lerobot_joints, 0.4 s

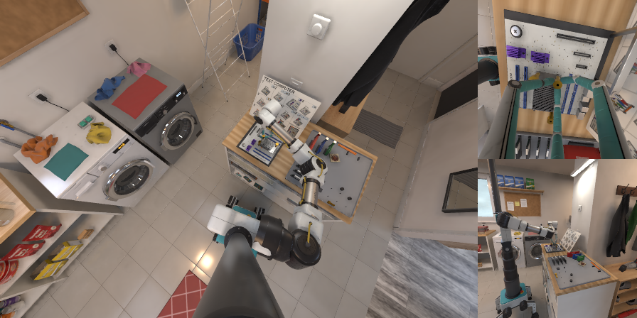R joints 69 9 -72 82 67 -100 101, 611 58 81, 0 0 -100, 83 -55 0, 13, tips 0 -13 199, 13 6 199, -10 6 199. Torso joints 424. Base. Camera 37 16 1063, 33 13 -93, 37 -93 0
{"j1.pos": 69.4, "j2.pos": 8.8, "j3.pos": -72.5, "j4.pos": 81.8, "j5.pos": 66.9, "j6.pos": -100.0, "j7.pos": 101.2, "grip.pos": 8, "thumb_x.pos": 0.0, "thumb_y.pos": -13.1, "thumb_z.pos": 198.9, "index_x.pos": 12.8, "index_y.pos": 6.4, "index_z.pos": 198.5, "middle_x.pos": -10.1, "middle_y.pos": 6.1, "middle_z.pos": 198.9, "t1.pos": 424.1, "forward.pos": 0.0, "left.pos": 0.0, "turn_left.pos": 0.0}

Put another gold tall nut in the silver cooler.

{"j1.pos": 66.3, "j2.pos": 7.5, "j3.pos": -67.5, "j4.pos": 81.6, "j5.pos": 62.3, "j6.pos": -103.0, "j7.pos": 140.5, "grip.pos": 9, "thumb_x.pos": 0.0, "thumb_y.pos": -14.5, "thumb_z.pos": 199.0, "index_x.pos": 14.2, "index_y.pos": 7.1, "index_z.pos": 198.6, "middle_x.pos": -11.0, "middle_y.pos": 7.1, "middle_z.pos": 198.9, "t1.pos": 424.1, "forward.pos": -0.1, "left.pos": 0.1, "turn_left.pos": 0.0}
